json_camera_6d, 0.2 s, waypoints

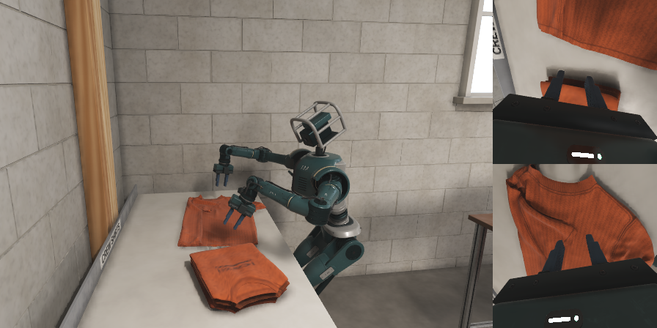R -150 121 2090, -15 96 22, 88 3 48, 41. L -68 259 1509, -51 84 16, 86 48 18, 40. Base. Camera 1527, 0 -97 -23
{"right": {"position": [-0.150, 0.121, 2.090], "rotation": [-0.459, -0.262, 0.849, 0.875, 0.030, 0.483], "gripper": 0.041}, "left": {"position": [-0.068, 0.259, 1.509], "rotation": [-0.073, -0.232, 0.970, 0.857, 0.482, 0.180], "gripper": 0.040}, "base": [0.000, 0.000, 0.000]}

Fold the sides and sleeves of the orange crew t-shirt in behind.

{"right": {"position": [-0.152, 0.121, 2.090], "rotation": [-0.459, -0.261, 0.850, 0.876, 0.030, 0.482], "gripper": 0.041}, "left": {"position": [-0.069, 0.260, 1.510], "rotation": [-0.073, -0.233, 0.970, 0.858, 0.481, 0.180], "gripper": 0.040}, "base": [-0.023, 0.013, -0.001]}
